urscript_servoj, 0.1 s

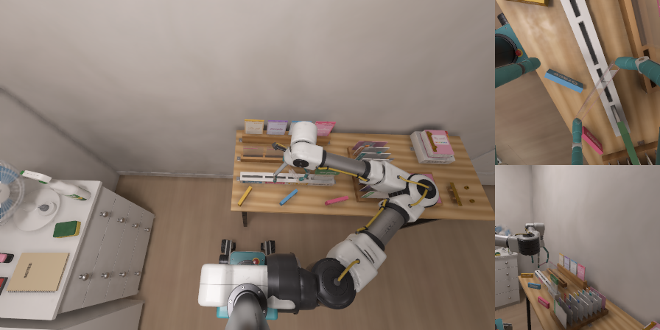R joints 87 54 -78 134 95 -96 133, 441 -166 190, -1 3 -100, 59 -81 -3, 116, tips 0 -64 200, 56 32 199, -56 32 200. Torso joints 359. Base. Camera 66 -7 1062, 43 2 -90, 3 -100 0
servoj([1.5247, 0.9511, -1.3652, 2.3321, 1.6504, -1.6792, 2.3225])
rq_move(86)
set_thumb([0.000, -0.064, 0.200])
set_index([0.056, 0.032, 0.199])
set_middle([-0.056, 0.032, 0.200])
set_torso([0.359])
set_base([0.000, 0.000, 0.0000])

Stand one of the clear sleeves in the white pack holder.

servoj([1.5214, 0.9140, -1.3636, 2.2918, 1.6642, -1.6812, 2.2520])
rq_move(107)
set_thumb([0.000, -0.063, 0.200])
set_index([0.048, 0.031, 0.199])
set_middle([-0.049, 0.031, 0.200])
